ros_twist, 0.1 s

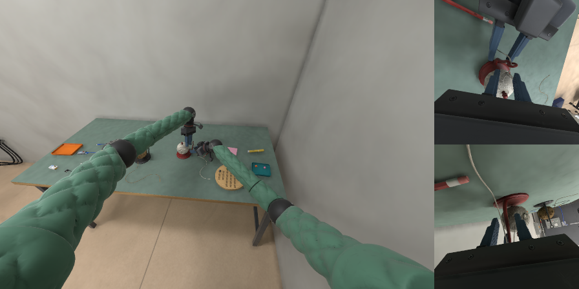R 951 128 63, 44 74 -51, -85 53 4, 34. L 963 158 108, -33 9 -94, -82 46 33, 28. Camera 154 -2 787, 76 -4 -65, -4 -100 0

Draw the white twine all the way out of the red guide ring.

right_twist: {linear: {x: 0.021, y: 0.038, z: -0.020}, angular: {x: -0.04, y: 0.01, z: 0.01}}
right_gripper: {position: 0.024}
left_twist: {linear: {x: -0.021, y: 0.008, z: -0.056}, angular: {x: 0.00, y: 0.00, z: 0.00}}
left_gripper: {position: 0.028}
